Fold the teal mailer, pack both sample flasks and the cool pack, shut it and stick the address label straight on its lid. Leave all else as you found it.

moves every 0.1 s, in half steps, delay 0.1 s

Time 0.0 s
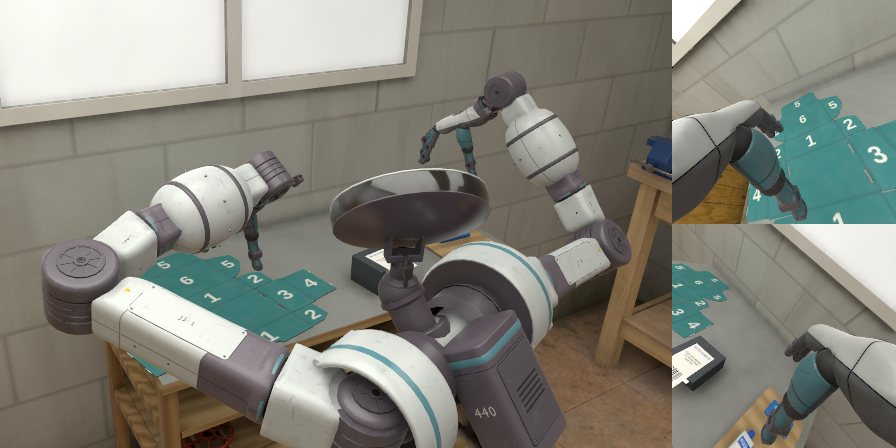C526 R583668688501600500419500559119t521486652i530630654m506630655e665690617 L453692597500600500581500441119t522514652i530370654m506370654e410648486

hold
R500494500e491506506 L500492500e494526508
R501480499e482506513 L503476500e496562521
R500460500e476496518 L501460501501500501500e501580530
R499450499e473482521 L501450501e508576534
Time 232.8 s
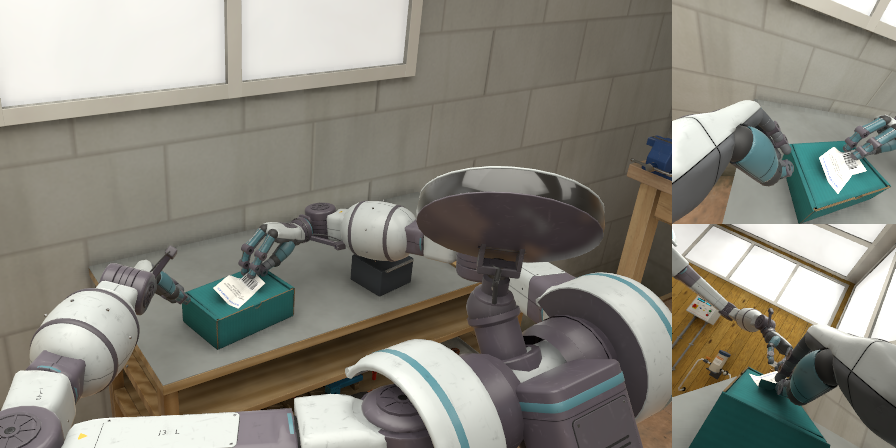C526 R464712610447562442454421458000t521549653i530564655m506563654e592683596 L426708575551571549568502426011t522458653i530426654m506426654e411669414

Ri500502499m500502500
Rt501494500i500506499m500506500
Rt500491500i500509500m500509500
Rt499491500
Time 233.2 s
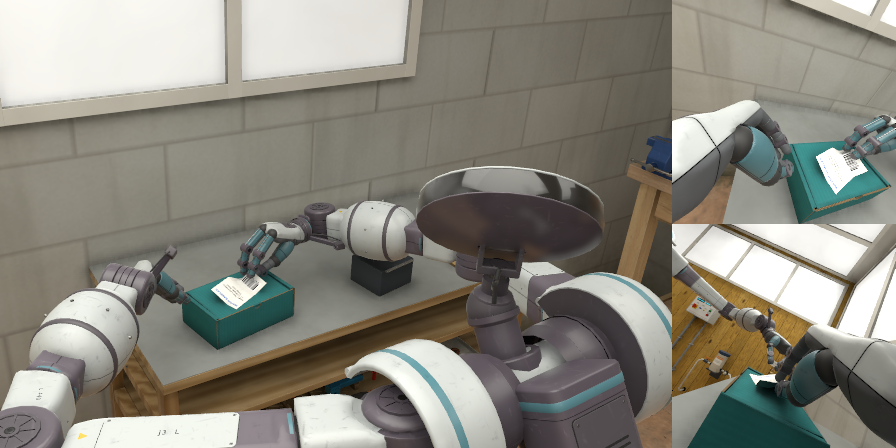C526 R464711610447562442454421458000t522546653i531566654m506566654e591683596 L426708575551571549568501426011t522458653i530426654m506426654e411669414

Rt499493500i499504501
Rt500495501
hold
R500498500t500499500
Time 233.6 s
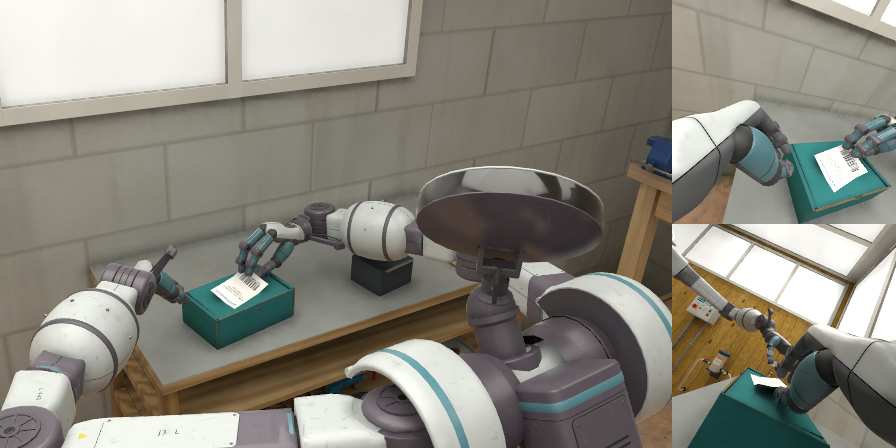C526 R464711610447562442454421458016t521537653i530574654m506573654e592683596 L426708575551571549568501426011t522458653i530426654m506426654e411669414

Rt500501500
R500498500t500502500
Rt500502500
R500498500t500503500
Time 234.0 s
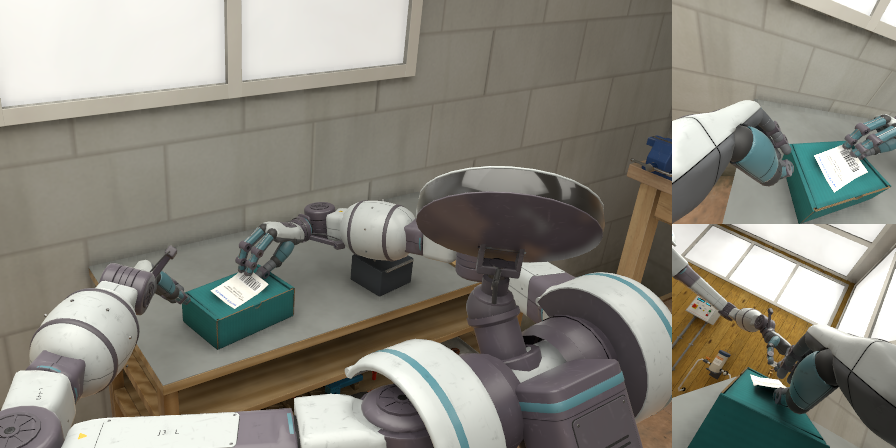C526 R464711610447562442454421458017t521536653i530573654m506573654e592683596 L426708575551571549568501426011t522458653i530426654m506426654e411669414

hold
Rt500502500
Rt500502500
hold
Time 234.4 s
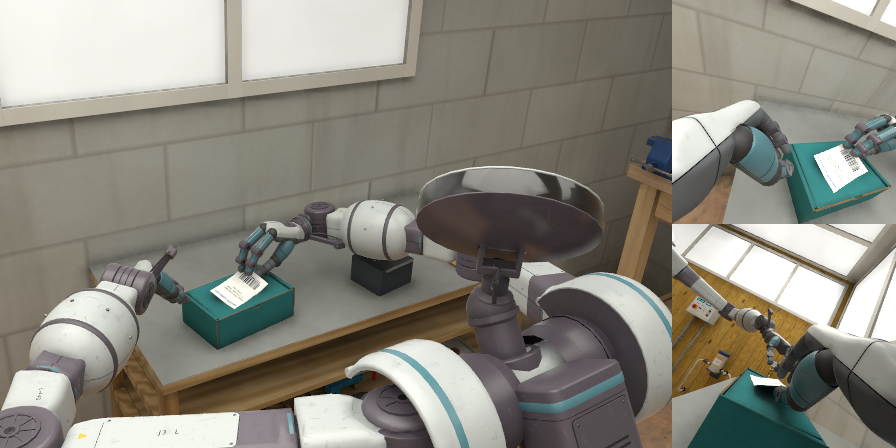C526 R464711610447562442454421458014t522539653i530573654m506573654e592683596 L426708575551571549568501426011t522458653i530426654m506426654e411669414

hold
R501500501496504496500t499500500
R501500501492510491500
R501500504490512487500
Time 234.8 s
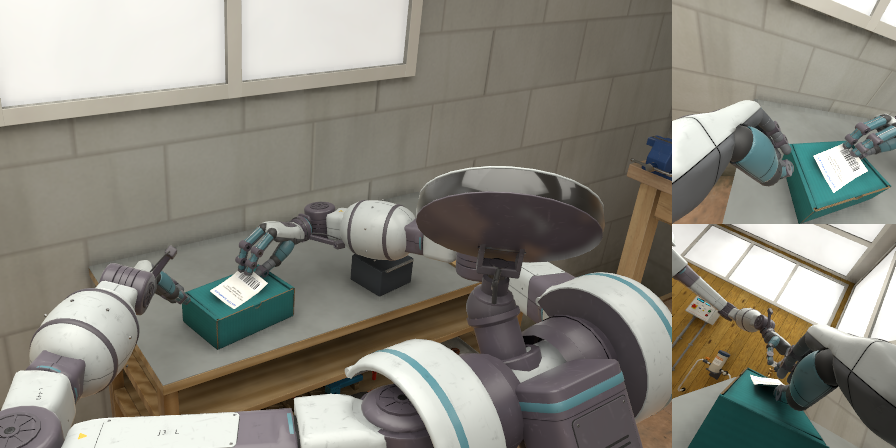C526 R464711610447562441453422459012t522541653i530573654m506573654e592683596 L426708575551571549568501426011t522458653i530426654m506426654e411669414

R501500504490512487500
R500498503489512489500
R500500503489514489500t500499500
R500500506489514489500
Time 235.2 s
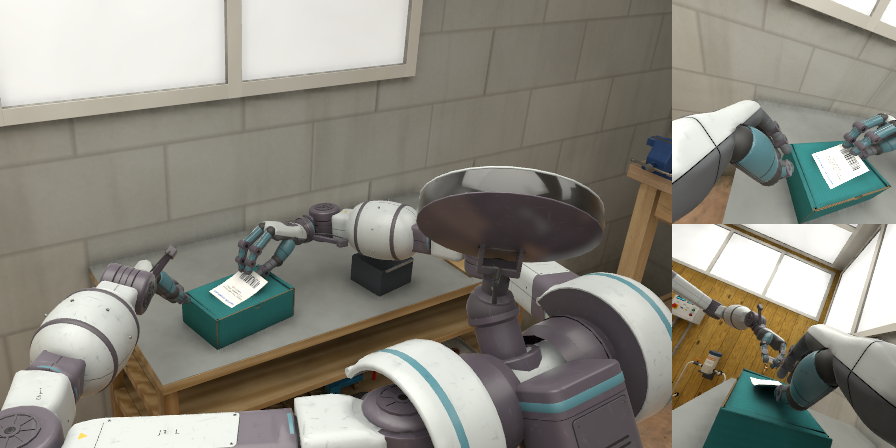C526 R464711611448562441444423469012t521541653i530573654m506573654e597682597 L426708575551571549568501426011t522458653i530426654m506426654e411669414

R500500503489512489500
hold
hold
hold
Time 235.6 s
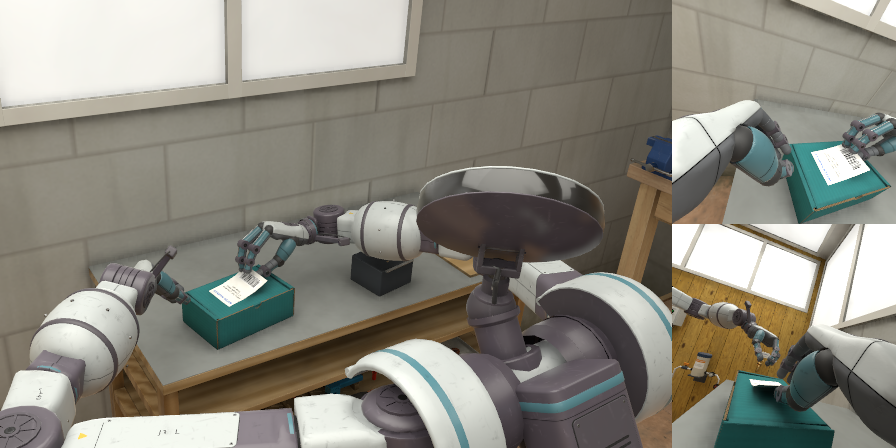C526 R464711611448562441436426479013t521540653i530573654m506573654e601682598 L426708575551571549568501426011t522458653i530426654m506426654e411669414

Rt501500500
hold
R499500501497502497500 L514496511491500508500
R497502503494504494500 L538492533480500523500
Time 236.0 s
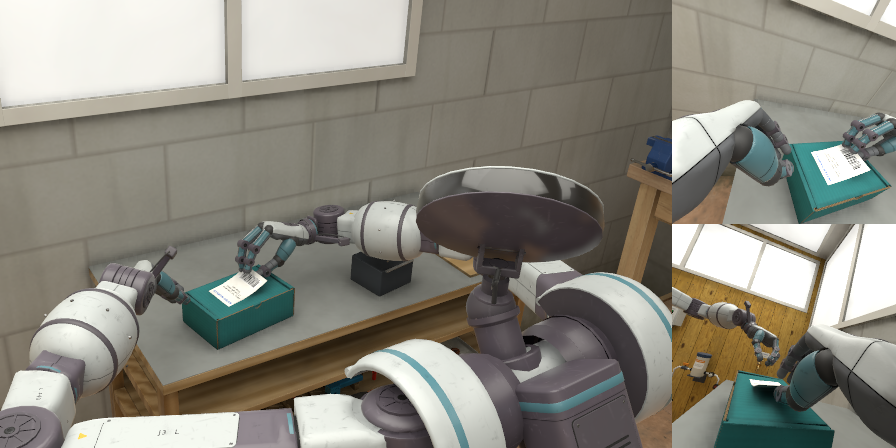C526 R464711611448562441436426479013t521540653i530573654m506573654e601682598 L426708575551571549568501426011t522458653i530426654m506426654e411669414

R497502503494506494500 L561486553469500534500
R500502503 L566486558464498541500e502460622
L566492558463498542500e509452632
L565500557464498541500e519452642
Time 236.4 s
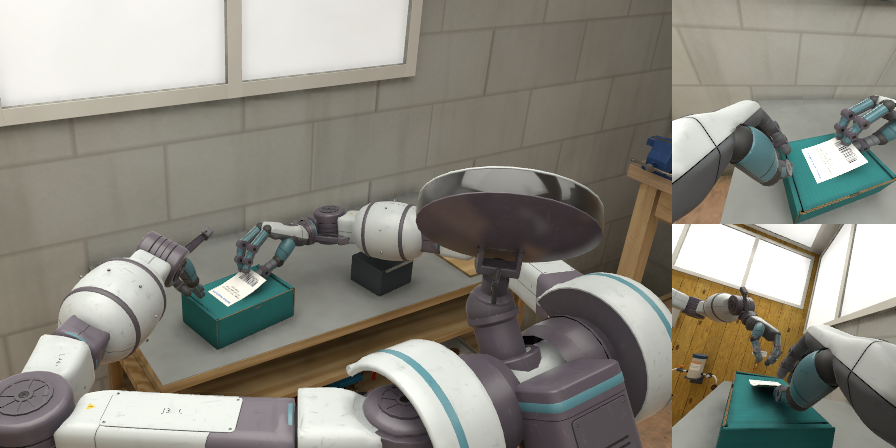C526 R463711612448561441433427484013t522540653i530573654m506573654e602681598 L435707583536586535568501426011t522458653i530426654m506426654e410664430

L562516557464498541500e529456646
L558528555464498541500
L545532543472498534500
L525532523483500520500
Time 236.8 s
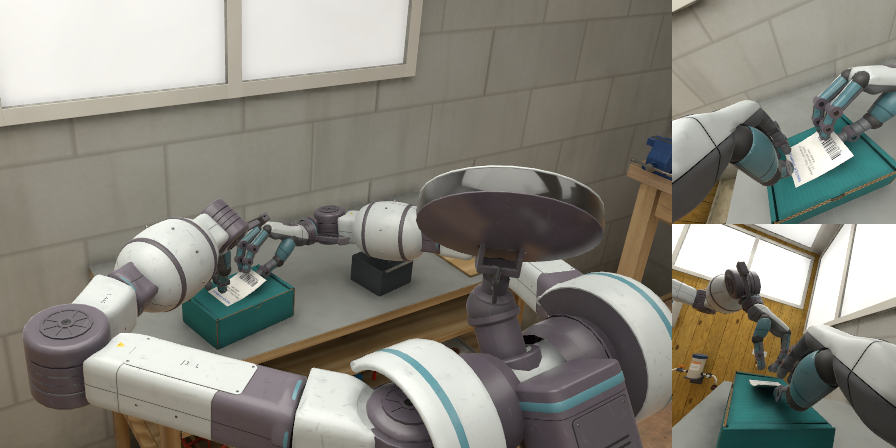C526 R463711612448561441433427484013t522540653i530573654m506573654e602681598 L445710593511599512568502427011t522458653i530426654m506426654e415656458

L506528506496500507500
L497530497
Rt499500500 L499524499
L500522500t499500500
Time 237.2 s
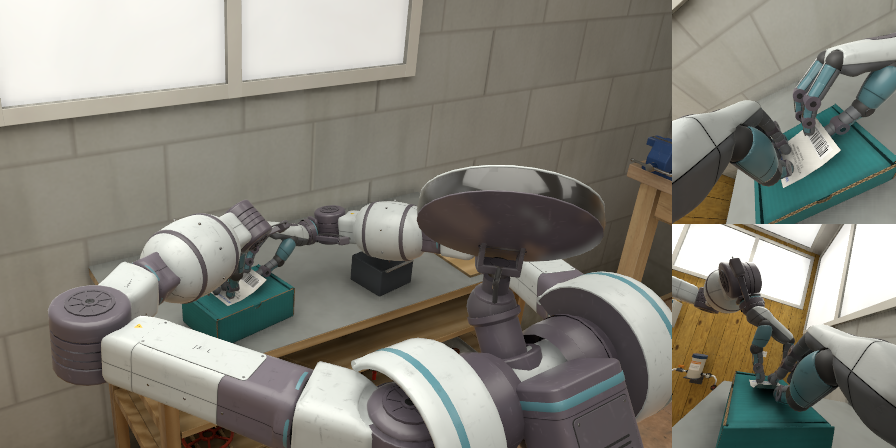C526 R463711612448561441433427484013t521540653i530573654m506573654e602681598 L448715595502600506568503427011t522458653i530426654m506427654e418656466

Lm500499501
Rt501500500 Lt498500500
hold
Lt498500501m500498502
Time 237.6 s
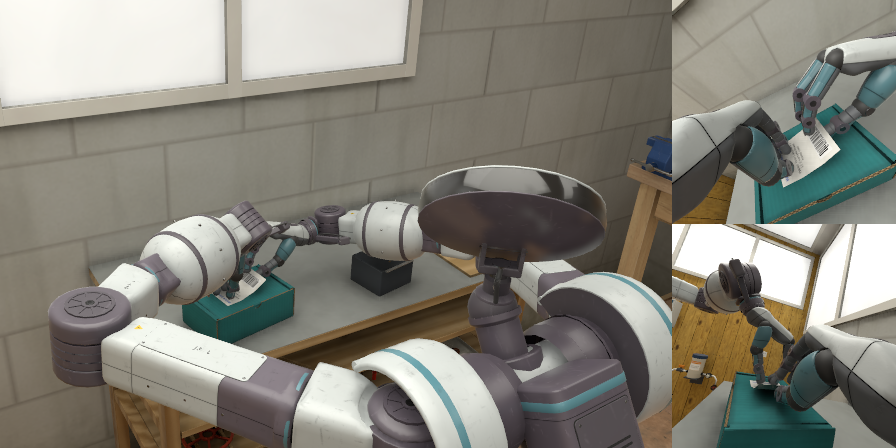C526 R463711611448561441433427484013t520540653i530573654m506573654e602681598 L448716595502600506568503427011t523458653i530426654m506427654e418657466

hold
R497504503 Lt497501501
hold
Rt501500500 Lm500498502
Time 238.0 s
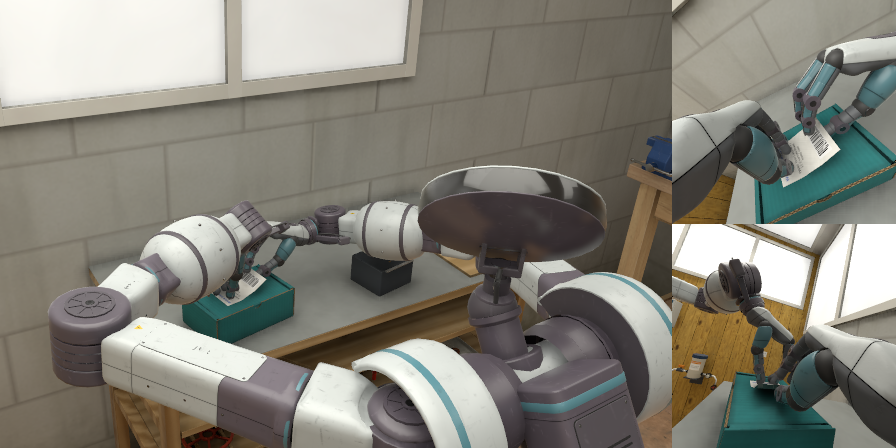C526 R463711611448561441433427484013t521540653i530573654m506573654e602681598 L448715595502600506568503427010t522457654i530426654m506427654e418656466

hold
Lt496502500m500497502
hold
R497502503t501496500i500503500m500503500
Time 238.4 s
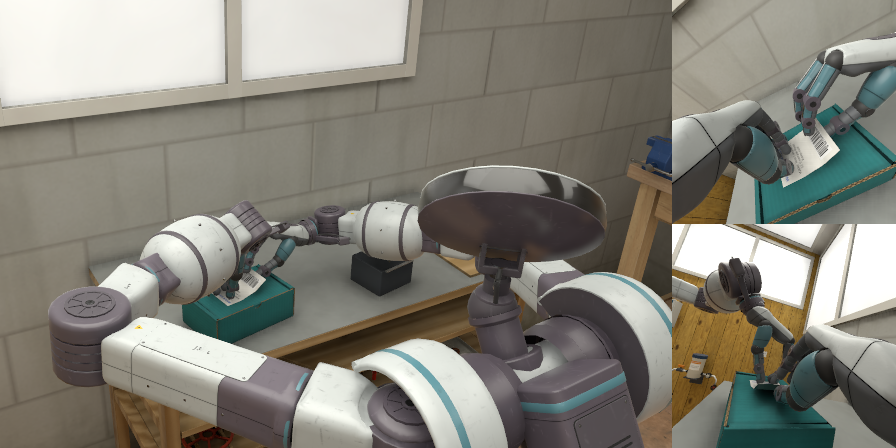C526 R463711611448561441433427484013t521540653i530573654m506573654e602681598 L448715595502600506568503427010t522457654i530426654m506427654e418656466

Rt501495500i500504500m500504500
R497500503t501494500 Lm500496502
hold
R500498503t501497501 Lt495502499
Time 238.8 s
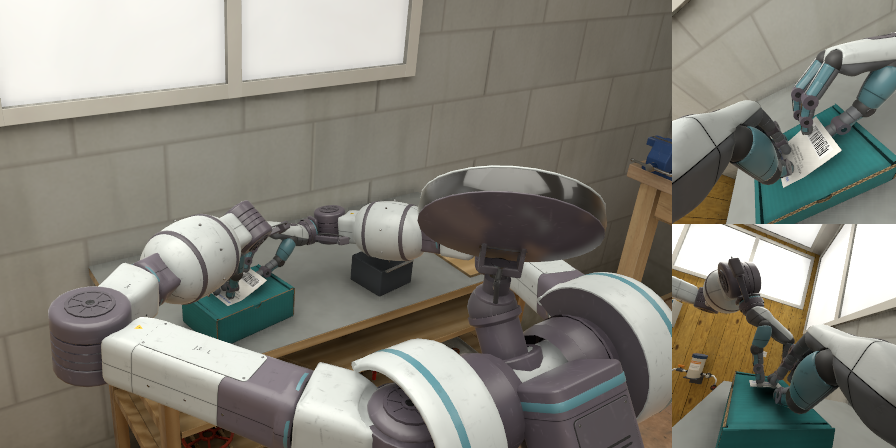C526 R463711612448561441433427484020t521536653i530577654m506577654e602681598 L448715595502600506568503427010t522457654i530426654m506427654e418656466

R506500509
R511500514 Lm500495502
R518502521 Lm500495503
R524500527t500501500 Lt500499500i500501500m500498501
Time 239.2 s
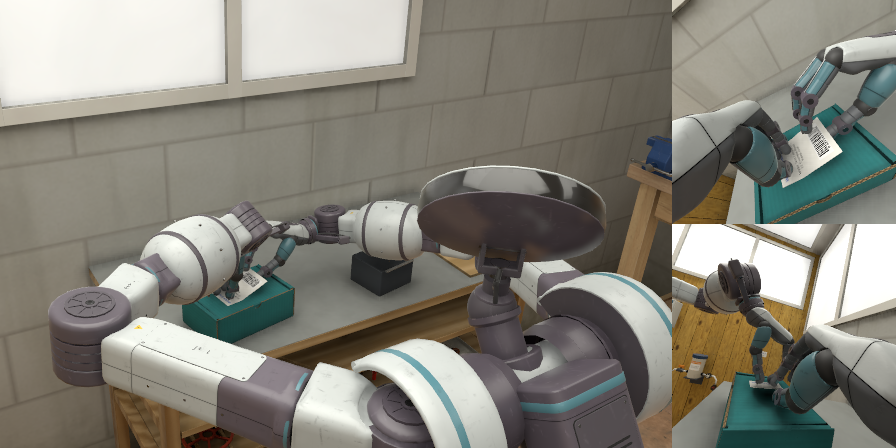C526 R464711612448561441433427484023t522534654i530577654m506577654e602681598 L448716595502600506568503427011t520458652i530426654m506427654e418656466

R524502524t500503499 Lt501494499i500504499m500501500
R521504524t499504499 Lt502489497i500508497m500503499
R513504516t499504499 Lt502487496
Lt502490498
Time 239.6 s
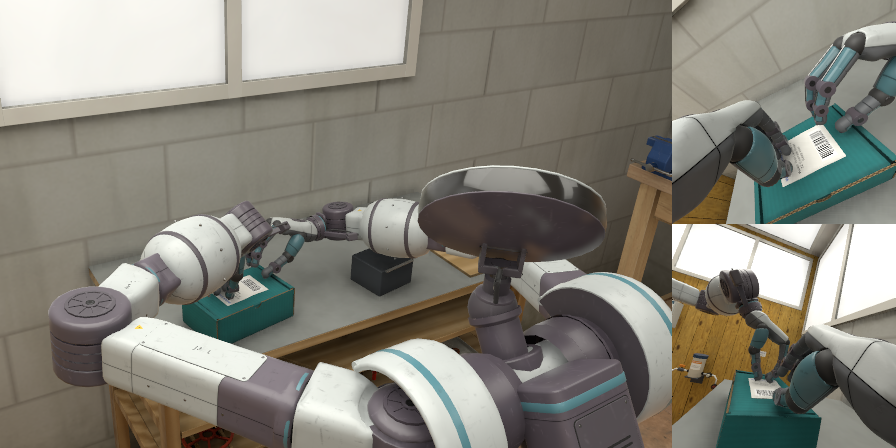C526 R469710617448561441433427484021t522536653i530577654m506577654e605681599 L449716595502600506568503427006t521456652i530430653m506428653e418657466

Lt501497499i500501500
hold
Lt501500500i500500501m500499501
R518490504t500496500i500505500m500505500 L500506500t500503501i500498501m500498502
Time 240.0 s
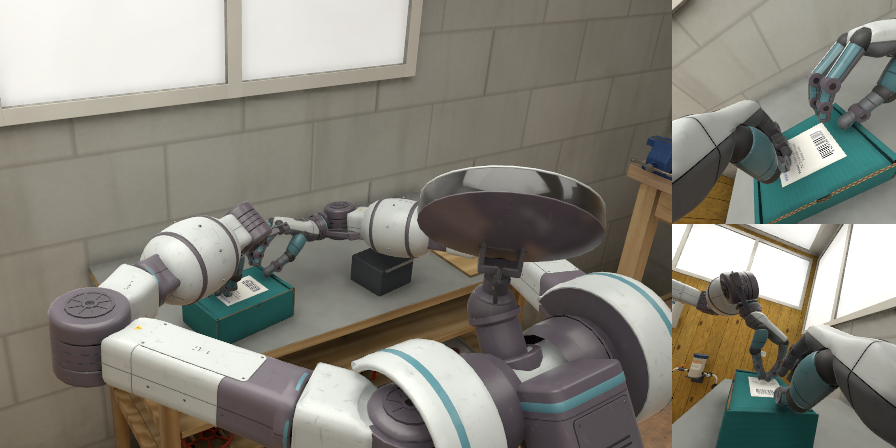C526 R469710617448561441433427484019t521538653i530577654m506577654e605681599 L448716595502600506568503427000t522449650i530433652m506431652e418657466

R552468507t500492500i500508500m500508500 L500486500e501484501
R583450513t500489500i500511500m500511500 L511476506t500504502i500497501m500497502
R596442512t500488500i500511500m500511500 L537474517t499507503i500495502m500496502
R596442509t500489500i500511500m500511500 L545492520i500495501
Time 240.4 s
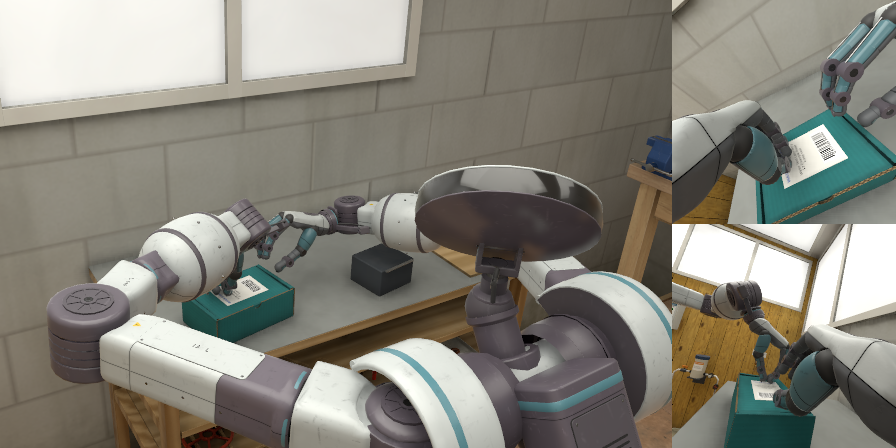C526 R478705619448562441433428484033t521531653i530585654m506585654e615678600 L448714596502600506568503427001t522451651i530431653m506429654e418654467

R592444510t500490500i500510500m500510500 L527514513t500504501
R590448512 L504528504
R589446510e578466493 L497530500
R572456507 L499520499
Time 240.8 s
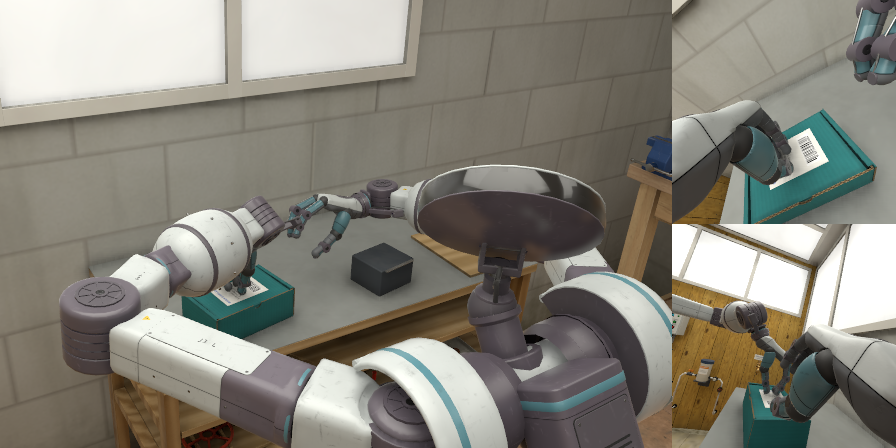C526 R497694621447561441433427484058t521519653i530597655m505597654e633672600 L455715599502600505568503427011t521457653i530426654m506426655e420656471

R540478503
R508498503 L500506500
L497486500t500501500m499500501e501484501
L513476513
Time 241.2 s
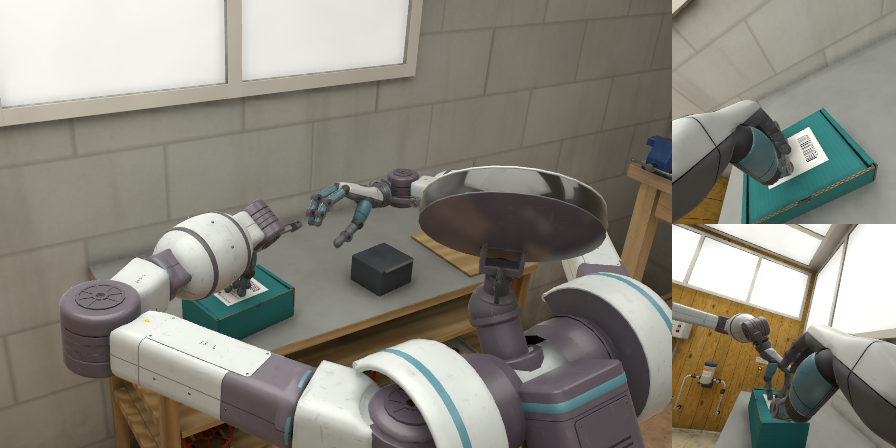C526 R507688621447561441433427484060t521518653i530598654m505598654e641668599 L455715598502600506568503427011t522457653i530426654m506426654e420656471

L539476534500500500500
L548496540
L531516526
L506528509m501500499e506506511
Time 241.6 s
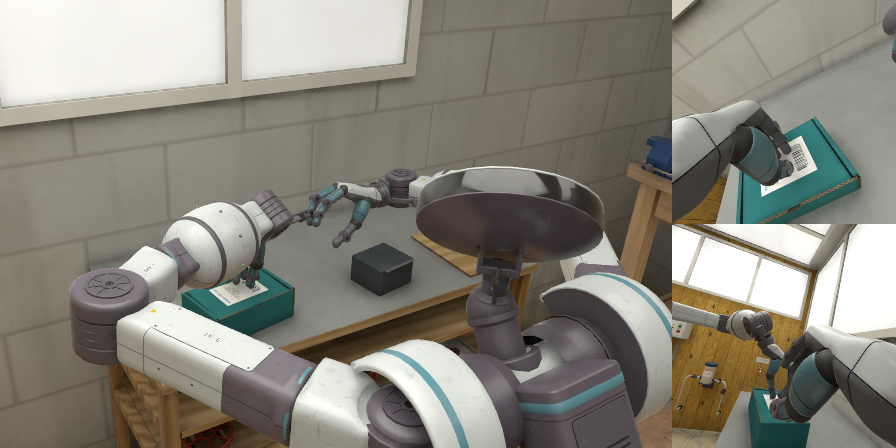C526 R507688621448561441433427484060t521518653i530598654m505598654e641668599 L460712604502600506568503427012t522458653i530426654m505426655e423654478

L496528499
L497520497
Lm500499501
hold
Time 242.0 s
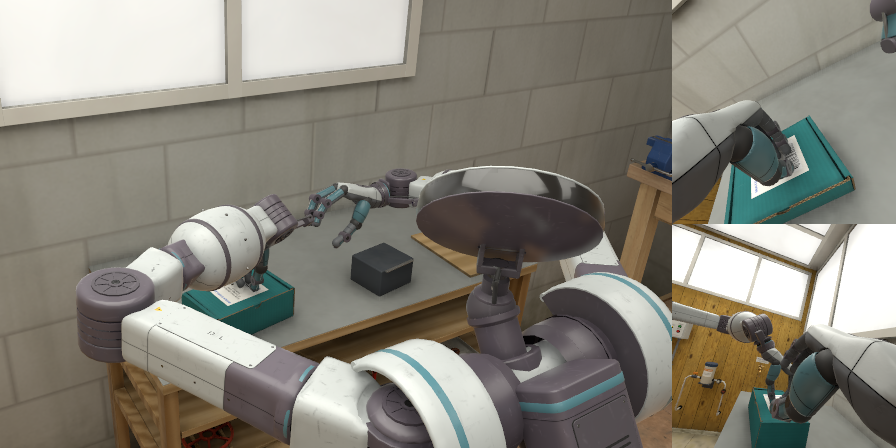C526 R507688621448561441433427484060t521518653i530598654m505598654e641668599 L461716605502600506568503427010t523457653i530426654m506427653e424655479

hold
Lt498501501
Lm499499502
Lt497501501
Lt497504501i500498501m499496502
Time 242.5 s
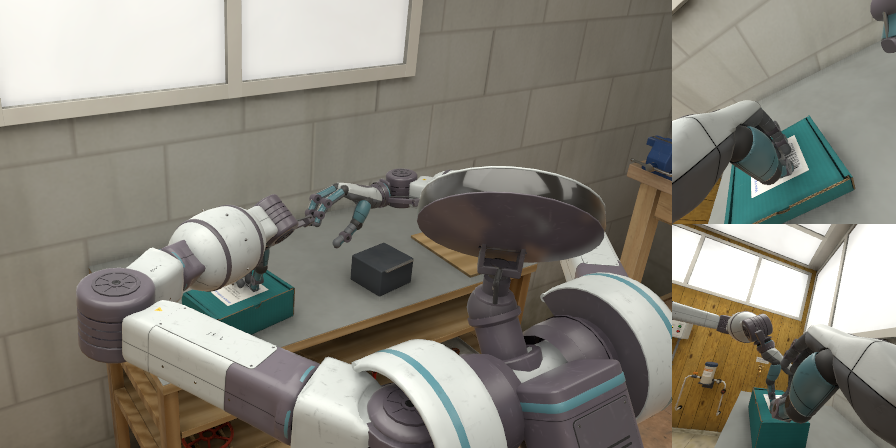C526 R507688621448561441433427484060t521518653i530598654m505598654e641668599 L461715605502600506568503427010t522457653i530426654m505427654e424655479

Lt497509500i500494500m500492501
L499516499t497514500i500491500m500486501
L497514500t497520500i500489500m501483502
L497512500t498525500i500486500m501479502
Lt499526499i500484500m501476501
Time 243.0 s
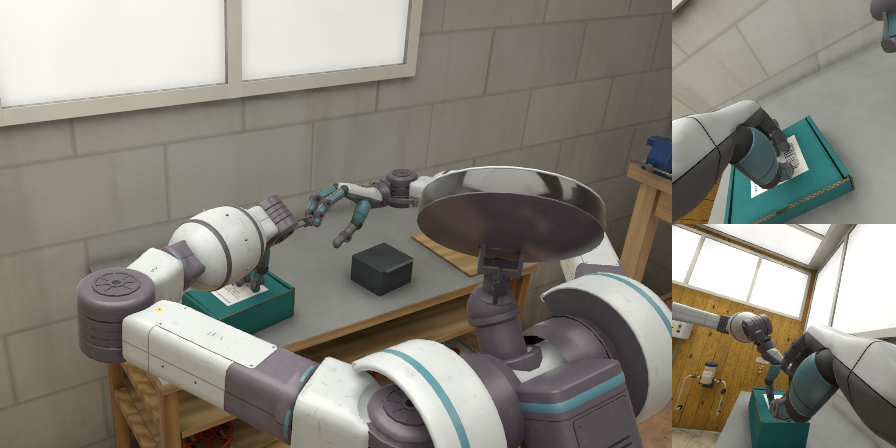C526 R507688621448561441433427484060t521518653i530598654m505598654e641668599 L461716605502600506568503427025t521464653i530418654m506419653e424655479

L497510500t501517499i500481499m500473500
R499502501 L497508500t501504500i499484499m500476500
L497504500t501497501i500491500m500482501
L500482500t501495501i500502501m500490501
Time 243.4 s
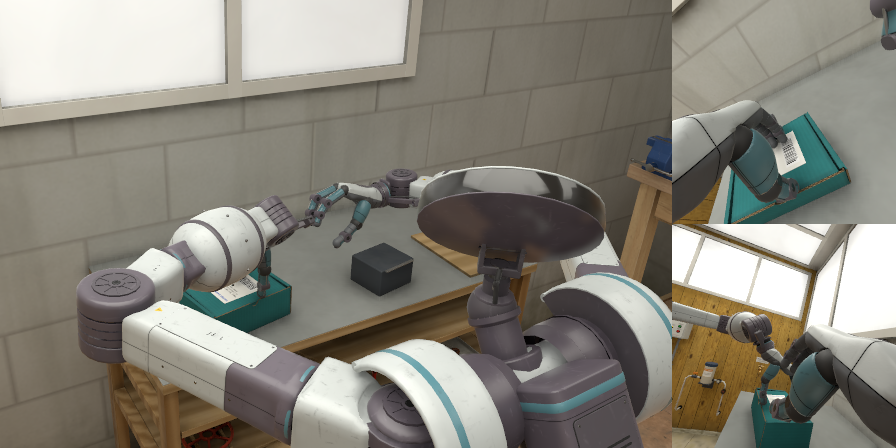C526 R507688621448561441433427484060t521518653i530598654m505598654e641668599 L461716604501600506568503427070t520487652i530398654m506396653e424656479

L497456497500500497500i500507501m500496502
L487430476506500492500m500508501e485470465
L478422449510500487500m500514501
L464432421514500483500m500513500
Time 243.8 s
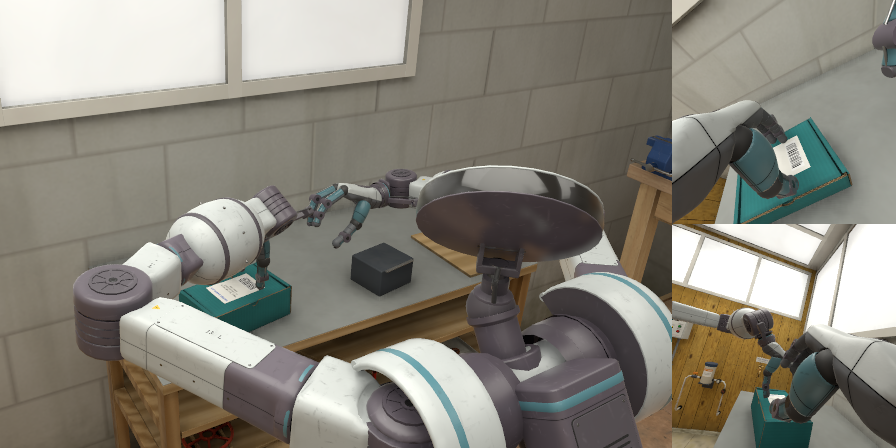C526 R507688622448561441433427484060t521518653i530598654m505598654e641668599 L460709603503600507568503427067t521482653i530401655m506388654e423653476

L455454404514500483500
L450470395514500483500e456510355
L453474395513502482500
L454472394513502482500
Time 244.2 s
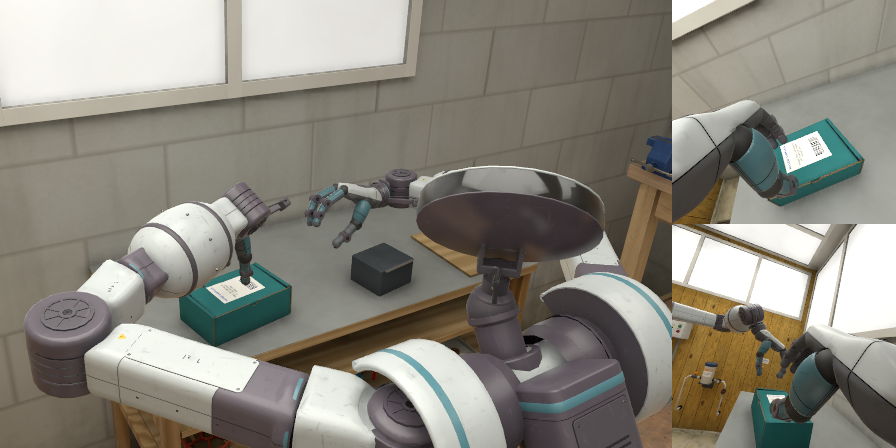C526 R506688621448561441433427484060t521518653i530598654m505598654e641668599 L453698586514598517569503427061t521482653i530402655m506401654e414653452

L454474394513500482500
L453472392514500483500e494510349
L455476401513500482500
L471484436509500489500
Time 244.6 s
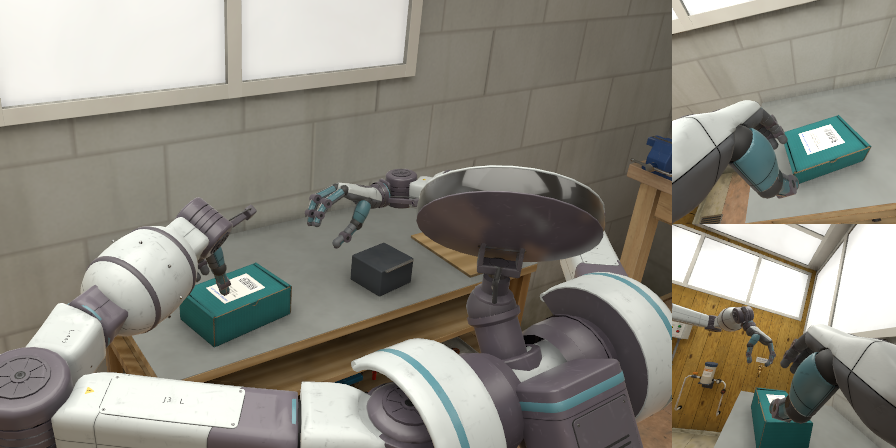C526 R507688622448561441433427484060t521518653i530598654m505598654e641668599 L444692565525593527569503427060t521482653i530402655m506401654e410656422

L489496474
hold
hold
hold
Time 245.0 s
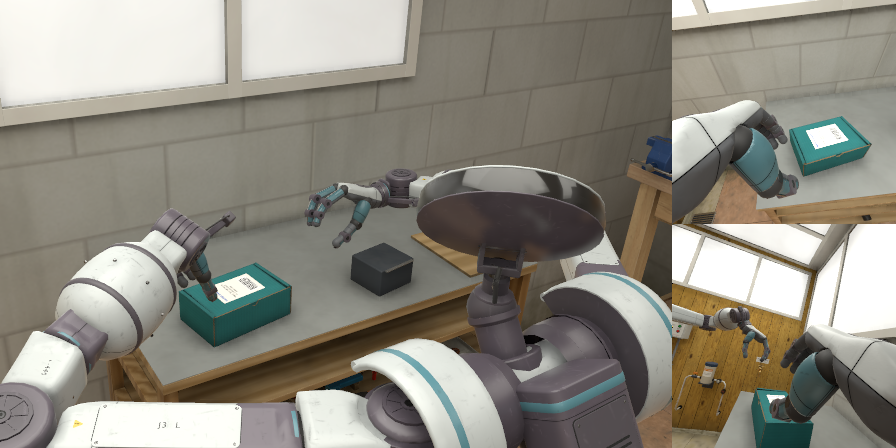C526 R507688621448561441433427484060t521518653i530598654m505598654e641668599 L440689557529591530569502427060t521482653i530402655m506401654e411656410

hold
hold
hold
hold
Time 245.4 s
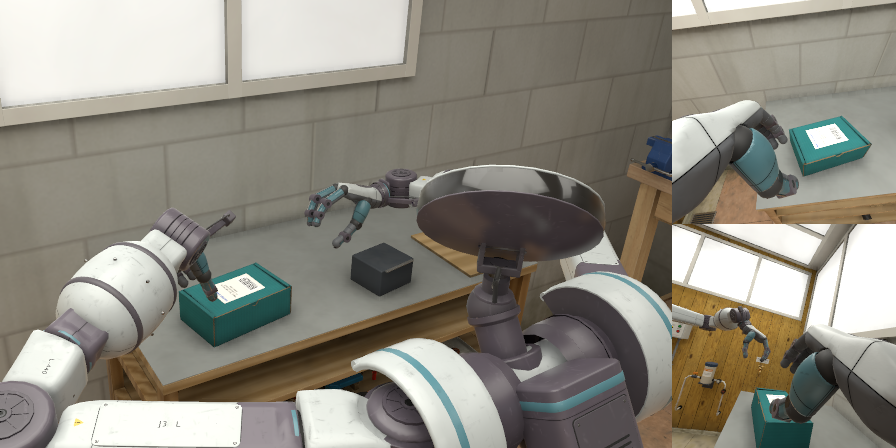C526 R507688621448561441433427484060t521518653i530598654m505598654e641668599 L440689557529591530569502427060t521482653i530402655m506401654e411656410

hold
hold
hold
hold
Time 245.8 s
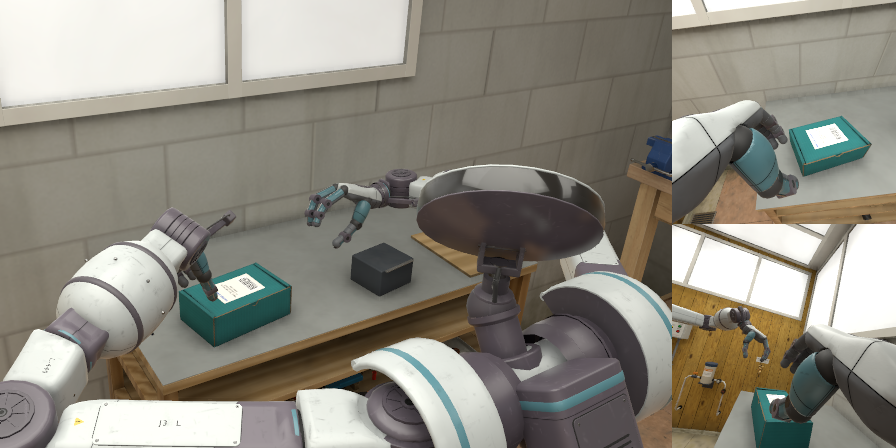C526 R507688622448561441433427484060t521518653i530598654m505598654e641668599 L440689557529591530569502427060t521482653i530402655m506401654e411656410

hold
hold
hold
hold
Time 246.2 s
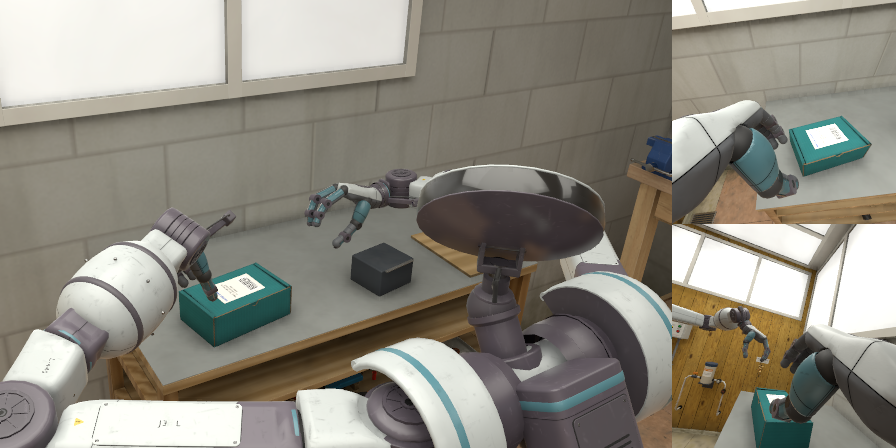C526 R507688622448561441433427484060t521518653i530598654m505598654e641668599 L440689557529591530569502427060t521482653i530402655m506401654e411656410

done
